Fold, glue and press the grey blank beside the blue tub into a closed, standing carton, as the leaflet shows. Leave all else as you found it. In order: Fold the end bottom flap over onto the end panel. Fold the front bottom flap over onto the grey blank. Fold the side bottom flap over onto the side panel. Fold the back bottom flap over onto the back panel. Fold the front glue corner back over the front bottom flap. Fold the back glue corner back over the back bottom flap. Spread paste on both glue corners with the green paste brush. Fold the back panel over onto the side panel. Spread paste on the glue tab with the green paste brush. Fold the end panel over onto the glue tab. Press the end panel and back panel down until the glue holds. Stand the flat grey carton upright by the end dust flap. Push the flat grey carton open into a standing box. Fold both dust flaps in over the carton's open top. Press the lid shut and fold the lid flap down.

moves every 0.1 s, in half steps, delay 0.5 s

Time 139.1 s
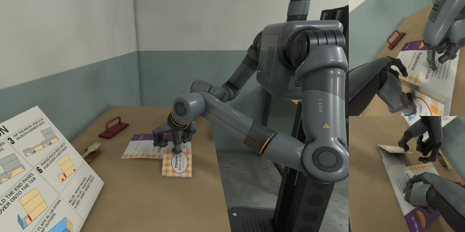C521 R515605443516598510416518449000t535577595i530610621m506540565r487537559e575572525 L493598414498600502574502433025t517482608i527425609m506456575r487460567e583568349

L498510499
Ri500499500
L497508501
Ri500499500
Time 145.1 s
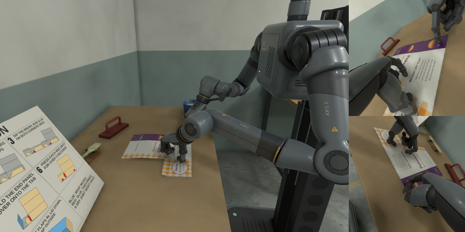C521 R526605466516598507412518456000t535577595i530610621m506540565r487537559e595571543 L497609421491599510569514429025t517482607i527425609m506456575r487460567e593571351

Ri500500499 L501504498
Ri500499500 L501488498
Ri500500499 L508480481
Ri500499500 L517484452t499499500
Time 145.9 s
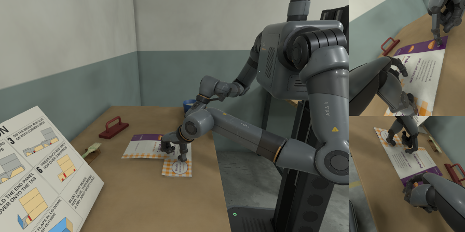C521 R526605466516598507412518456000t535577595i529610620m506540565r487537559e595571543 L498607419491599510569514429028t518485608i527425609m506456575r487460567e594570350

Ri500499501 L500522496
Ri500499501 L499514502
hold
hold
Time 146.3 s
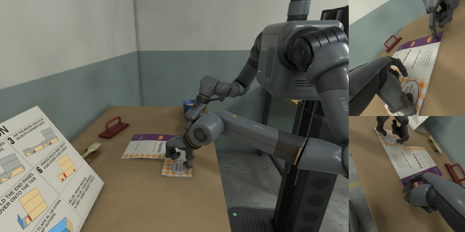C521 R526605466516598508412518456000t535577595i530610620m506540565r487537559e595571543 L503608406490599510569514429026t517483607i527425609m506456575r487460567e603564343

hold
Lt500501502
hold
hold
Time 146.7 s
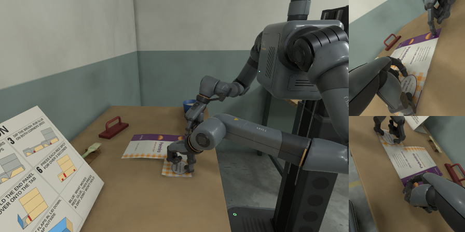C521 R526605466516598508412518456000t535577595i530610621m506540565r487537559e595570543 L503609405490599510569514429024t517482607i527425609m506456575r487460567e603564343

Lt501501502
hold
Lt501502502
hold
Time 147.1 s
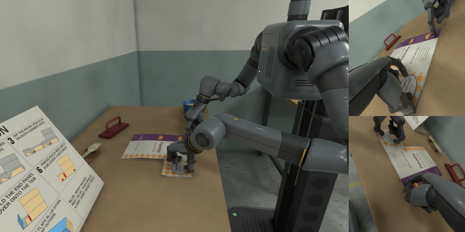C521 R526605466516598508412518456000t535577595i530610621m506540565r487537559e595570543 L503609405490599510569513429024t517482607i527425609m506456575r487460567e603564343

hold
Ri500499500 Lt501502502
hold
L498514499
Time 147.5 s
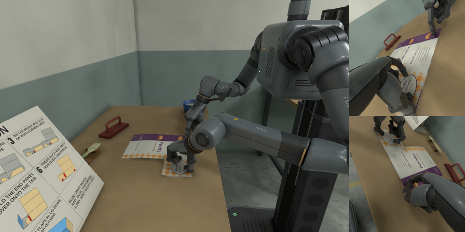C521 R526605466516598507412518456000t535577595i530610621m506540565r487537559e595570543 L503609405491599509569513429025t517482607i527425609m506456575r487460567e603564343

Lt501502503
hold
Ri500498501
hold
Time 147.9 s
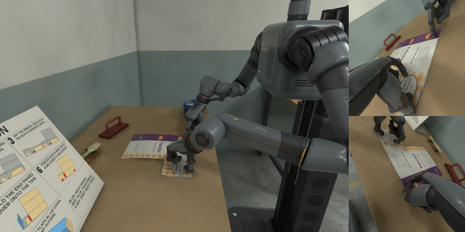C521 R526605466516598507412518456000t535577595i530610621m506540565r487537559e595571543 L503609406490599509569513429025t517482607i527425609m506456575r487460567e603564343

hold
Lt500502502
hold
hold
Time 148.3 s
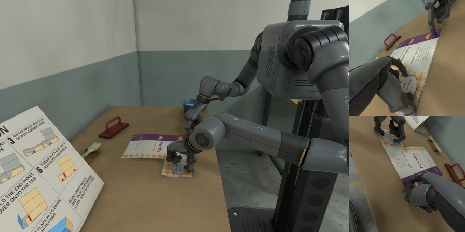C521 R526605466516598508412518456000t535577595i530611620m506540565r487537559e595570543 L503609405490599509569513429025t518482608i527425609m506456575r487460567e602564343

hold
hold
hold
hold
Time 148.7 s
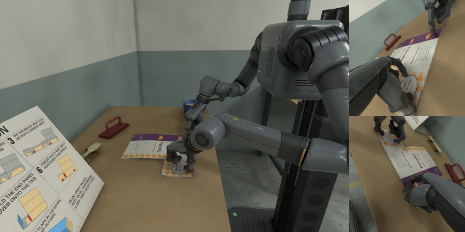C521 R526605466516598507412518456000t535577595i530610621m506540565r487537559e595570543 L503609405491599509569513429025t518482608i527425609m506456575r487460567e602564343

Ri500497501 Lt500503502
hold
hold
hold
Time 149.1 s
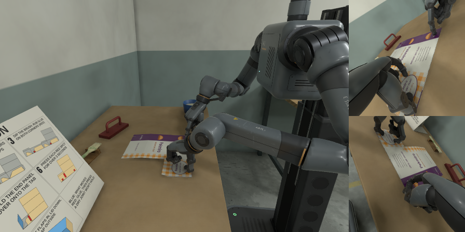C521 R526605466516598507412518456000t535577595i530610621m506540565r487537559e595571543 L503609405491599509569513429025t518482608i527425609m506456575r487460567e602564343

Lt499503501
hold
hold
hold
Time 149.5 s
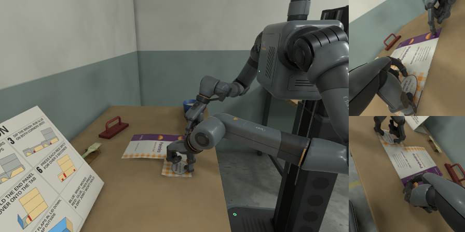C521 R526605466516598507412518456000t535577595i530610620m506540565r487537559e595571543 L503609405491599509569513429025t518482608i527425609m506456575r487460567e602564343

hold
hold
Lt500503502
hold
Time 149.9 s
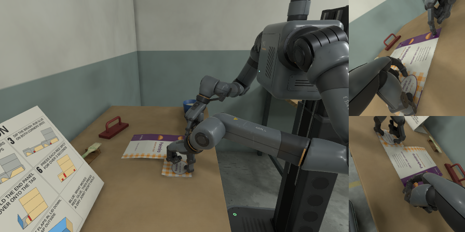C521 R526605466516598507412518456000t535577595i530610620m506540565r487537559e595571543 L503609405491599509569513429025t517482607i527425609m506456575r487460567e602564343

hold
hold
Lt500502503
hold
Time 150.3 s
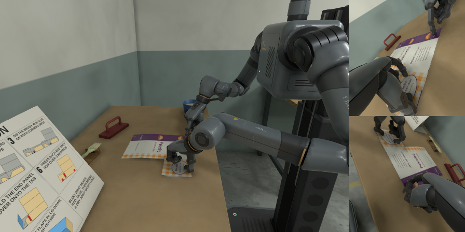C521 R526605466516598507412518456000t535577595i530610620m506540565r487537559e595571543 L503609405491599509569513429025t517482607i527425609m506456575r487460567e603564343

hold
hold
hold
hold
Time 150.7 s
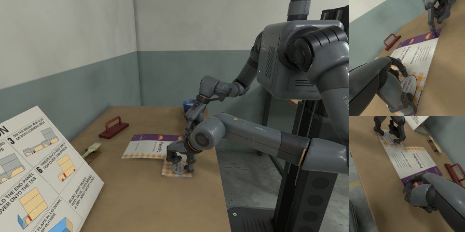C521 R526605466516598507412518456000t535577595i530610620m506540565r487537559e595571543 L503609405491599510569513429025t517482607i527425609m506456575r487460567e603564343

Lt499503502
R500508500 L500510500t500498501i500503501
R500490500 L498496499t500492500i499508500
R498474499 L496482500501496498500t500489500i499512500
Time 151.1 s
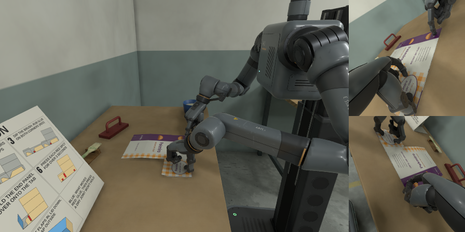C521 R526605466516598507412518456000t535577595i530610620m506540565r487537559e595571543 L503609405491599509569513429025t517482608i527425609m506456575r487460567e603564343

R497476501i500499501 L490480501499484497500t500490499i499505500
R498490495500498500500i500502500 L487488500498474495500t500494499i499505500
R493504476494488506500i500502499 L485496499498468492500t500505499i500501499
R485508457490476510500 L483498498496466491500t501502499i500506498m500500497r500500498
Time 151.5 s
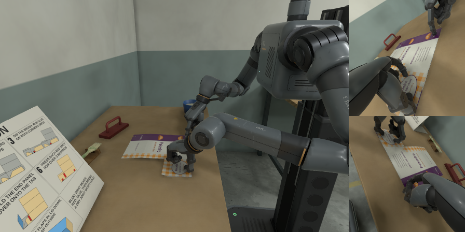C521 R526605466517598508412519456000t535577595i530610620m506540565r487537559e595571543 L503609405491599509569513429023t517481608i526427609m506456575r487460567e603564343

R480510448489472512500 L481498497496466491500t500501500i500502500m500501500r500500499
R480510446488472514500 L484498496496466491500t500498500m500500501r500500501
R478508445486472513500 L483498498496466491500t500496500r500500501
R478508445486472513500 L483498498496466491500t500497499i500503499m500500499r500500499
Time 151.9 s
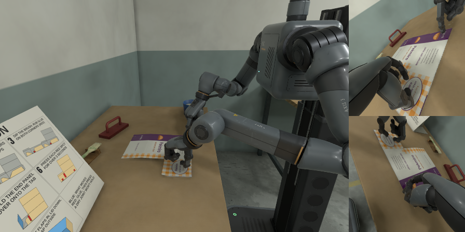C521 R526602464516598508414518453000t535577595i529609621m506540565r487537559e592571542 L500606405494600507581509441009t517471607i525436609m506456575r487460567e602567347

R478510445486472513500 L482498499496466491500t500498500i500499500m500499500r500500501
R476510444485472515500 L482500499496466491500t500498499i500502499m500500499r500500499
R474510443485472515500 L481500497496466491500t500500501i500498501m500500501r500500501
R475512441486472513500 L481498497496466491500
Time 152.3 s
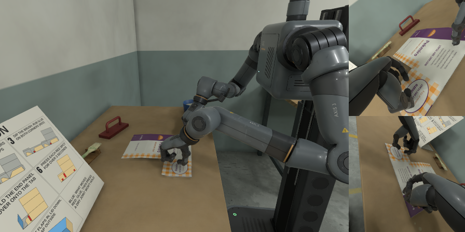C521 R521603452506600502425506435000t535577595i530610621m506540565r487537559e587571539 L497606404500600504593502464008t517472607i525438609m506456575r487460567e600573355

R476520439487474511500 L480498498496466491500
R479530443490480510500 L480502498496468491500
R487532466494490506500 L482516499498470492500
R497526489496496503500 L487526500497474494500
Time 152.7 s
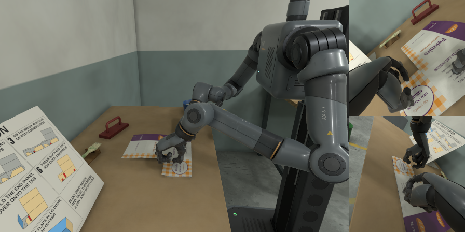C521 R515606440497600493440492420000t535577595i530610621m506540565r487537559e582571536 L494605404506600503599494489005t518469607i525439608m506456574r487460566e594577362

R502516501 L493528501497484496500
L498526499
hold
hold
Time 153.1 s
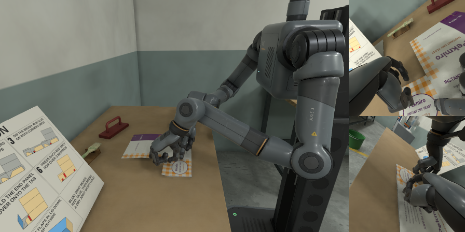C521 R511611429492599486453484413000t535577595i530610620m506540565r487537559e576571530 L490606403513599503598487513006t517470608i525438609m506456575r487460567e588580369

Ri500497502
hold
Ri500496502 L503506499i500499501
Ri500497501 L510504499
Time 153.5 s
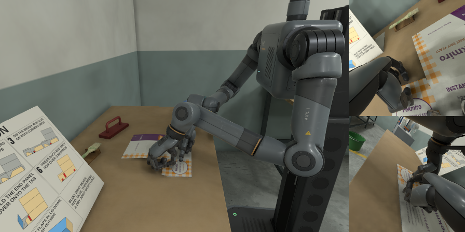C521 R511612429491598483454481414000t535577595i530612620m506540565r487537559e577571531 L489610404514599503597486520006t518470608i525439608m506456575r487460567e587580371

L515502497t499500500i500499501
Ri500497501 L515502497
Ri500496501 L512502500499502497500
L507498499501502489500
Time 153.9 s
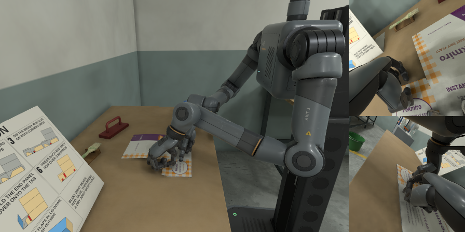C521 R511611429491598483454480414000t535577595i530612620m506540565r487537559e577571531 L489610404513599503597486520006t518470607i525438608m506456575r487460567e587580371

L504492497502500483500t501500500
Ri500496502 L504488497505500478500
L504488497505500473500i500503499
R501510503 L501490498507502467500
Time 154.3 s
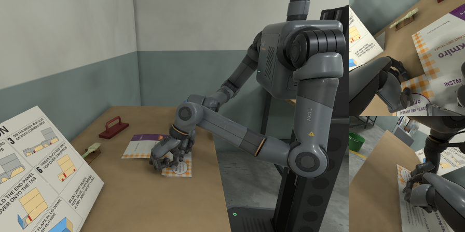C521 R511611429491598483454480414000t535577595i530611620m506540565r487537559e577571531 L491610403514599503597486521007t517470608i525437609m506456575r487460567e589580371

L501492498507502463500i500505498
Ri500496502 L501496498506500464500i500506498
Ri500495502 L501500498506500469500
L504506500503500481500
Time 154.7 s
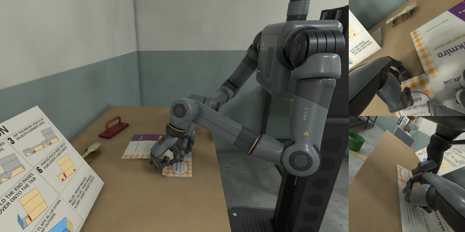C521 R511611429491598483454480414000t535577595i530611620m506540565r487537559e577571531 L493608403529596506594471520008t518470608i526434610m506456575r487460567e583580373

Ri500496501 L507510499502500496500i500506499
L509512500498500512500
L512514500495502527500
L512514502493502533500
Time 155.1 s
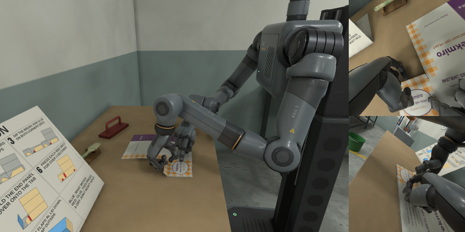C521 R511611428491598482454480413000t535577595i530610621m506540565r487537559e577571531 L493606404551585510583448517007t518470608i526436609m506456575r487460567e572579376

L511514501492500535500
L506512501492500536500i500503500
L504510502493502533500
L501506503496502520500i500502500
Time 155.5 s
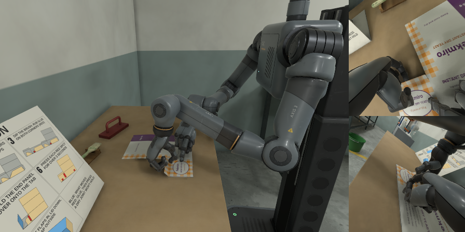C521 R511611428491598482454480413000t535577595i530610621m506540565r487537559e577571531 L493607403547587510586452518005t518470608i525439608m506456575r487460567e573579376

hold
Li500501499
Li500500499
hold
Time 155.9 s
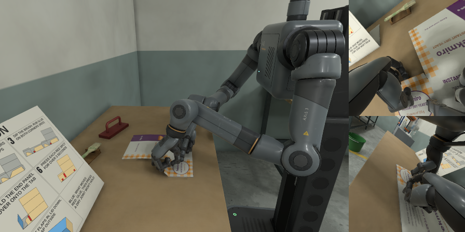C521 R511611428491598482454480413000t535577595i530610620m506540565r487537559e577571531 L494610403523597504595476520005t518470608i525439609m506456575r487460567e585581373

Li500499500
hold
hold
hold
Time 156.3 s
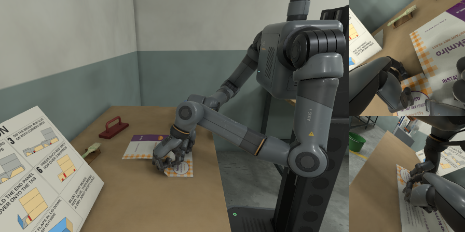C521 R511611428491598482454480413000t535577595i530610620m506540565r487537559e577571531 L493610403518598503596482520005t518470608i525440609m506456575r487460567e589581371

Ri500496502 Li500499499
hold
hold
hold
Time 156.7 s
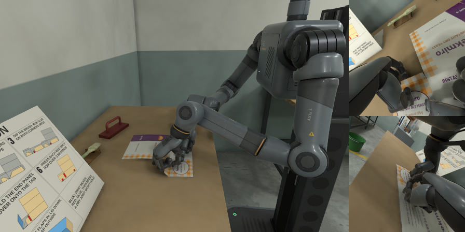C521 R511611428491598482454480413000t535577595i530610620m506540565r487537559e577571531 L493610403517598503596482520005t518470608i525439609m506456575r487460567e589581371

hold
L498502499i500500501
hold
hold
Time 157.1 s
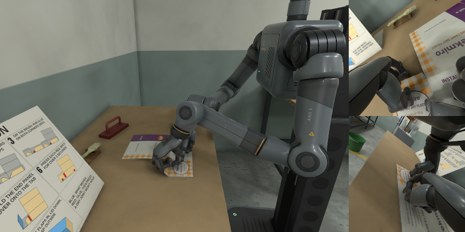C521 R511611428491598482454480413000t535577595i530610621m506540565r487537559e577571531 L494610404517598503596482520006t518470608i525438608m506456575r487460567e589581371

hold
hold
hold
hold
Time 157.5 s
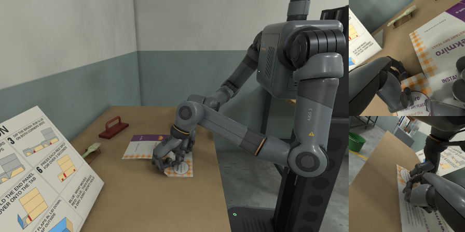C521 R511611428491598482454480413000t535577595i530610621m506540565r487537559e577571531 L493610403517598503596482520006t518470608i525438609m506456575r487460567e589581371

hold
hold
hold
Ri500496501
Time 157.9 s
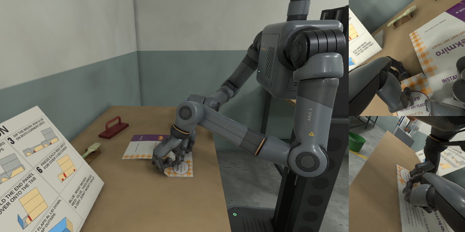C521 R511611428491598482454480413000t535577595i530610621m506540565r487537559e577571531 L493610403517598503596482520006t518470608i525438609m506456575r487460567e589581371

hold
hold
hold
hold
